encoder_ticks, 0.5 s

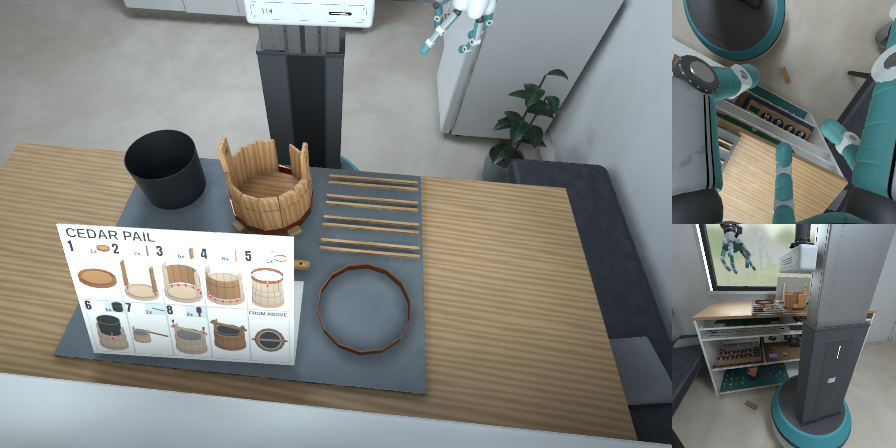R joints -66 22 110 13 63 -3, 196 422 1141, -28 -13 -95, 44 86 -25, 76, tips 0 -46 147, 111 -36 131, 27 37 147, -27 37 147, -113 -36 129. Torso joints 841. Base. Camera 1164 150 1704, -56 -1 -83, -3 100 2
1302,2296,3298,2196,2759,2010,76,0,-46,147,111,-36,131,27,37,147,-27,37,147,-113,-36,129,841,0,0,2048

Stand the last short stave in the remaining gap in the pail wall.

1304,2297,3296,2196,2760,2009,94,0,-59,148,109,-35,133,31,43,147,-31,43,148,-107,-35,134,841,0,0,2048
